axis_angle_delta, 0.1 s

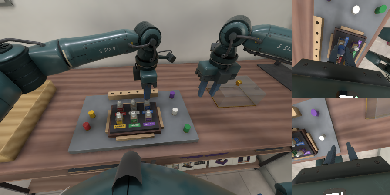R 425 -261 157, 0 0 -100, 0 -100 0, 34. L 462 -47 140, 0 0 -100, -100 -3 0, 21. Base. Camera 110 -8 476, 70 -7 -71, -10 -99 0

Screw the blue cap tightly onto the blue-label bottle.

right position: 0.0 0.0 0.0; rotation: -0.73 0.67 -0.13 0.1
left position: 0.0 0.0 -0.1; rotation: -0.59 -0.04 0.81 0.5; gripper: 0.0
base: 0.0 0.0 0.0
